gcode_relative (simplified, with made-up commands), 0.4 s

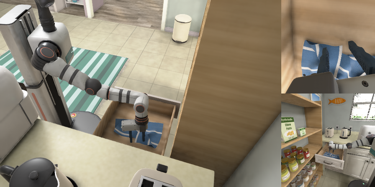R 568 -345 764, 8 -27 -96, -98 -18 -3, 54. Camera 581 -949 1699, -4 71 -70, 100 8 3

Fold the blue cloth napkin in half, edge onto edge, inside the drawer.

G91 G1 X2.2 Y-0.2 Z-13.9 A-1.9 B0.4 C1.3 S53.7
